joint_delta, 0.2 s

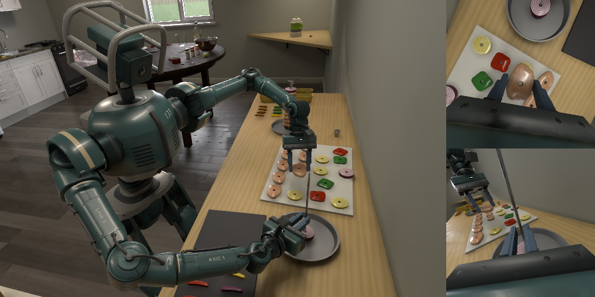R joints 64 15 -89 67 -5 27 -110, 540 137 94, 16 98 -10, 99 -16 -1, 14. L joints 111 79 -118 109 -78 65 -30, 436 344 117, 19 -28 -94, -83 -55 0, 51. Torso joints 377. Base. Camera 764 -464 704, -56 67 -50, 80 60 -9

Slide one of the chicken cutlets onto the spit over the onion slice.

R505543527558516502496500 L526466524531480515668499 B500500500
